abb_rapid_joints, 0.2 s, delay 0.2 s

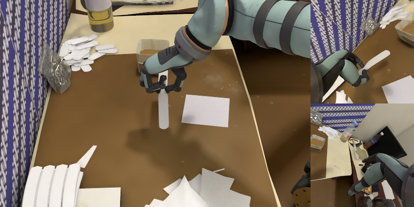R joints 60 19 -61 108 139 120 -145, 488 30 522, 0 0 -100, 100 0 0, 81, tips 13 -10 103, 18 89 104, 3 90 105. L joints 11 13 4 96 -1 -68 79, 449 371 353, 0 1 -100, -68 -73 0, 2, tips 14 -27 91, 16 -46 92, 5 -37 56. Torso joints 28. Camera 64 764 849, 52 -51 -69, -72 -69 -3
T_ROB_R: MoveAbsJ [60.4,18.9,-61.1,107.7,138.6,120.2,-144.6], vmax, fine, tool0;
T_ROB_R: g_MoveTo 80.6;
T_ROB_R: Set_thumb [12.6,-10.3,103.3];
T_ROB_R: Set_index [17.8,89.0,104.3];
T_ROB_R: Set_middle [3.4,89.6,105.3];
T_ROB_L: MoveAbsJ [11.5,12.9,3.9,96.2,-1.4,-67.8,78.6], vmax, fine, tool0;
T_ROB_L: g_MoveTo 1.8;
T_ROB_L: Set_thumb [14.4,-27.2,90.9];
T_ROB_L: Set_index [16.0,-46.4,92.5];
T_ROB_L: Set_middle [5.2,-36.8,56.2];
Set_torso [28.4];

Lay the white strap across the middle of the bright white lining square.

T_ROB_L: MoveAbsJ [4.9,12.0,-6.9,99.1,-9.2,-62.7,81.0], vmax, fine, tool0;
T_ROB_L: g_MoveTo 0.0;
T_ROB_L: Set_thumb [15.3,-31.2,89.5];
T_ROB_L: Set_index [16.5,-42.5,90.5];
T_ROB_L: Set_middle [5.1,-36.9,56.1];
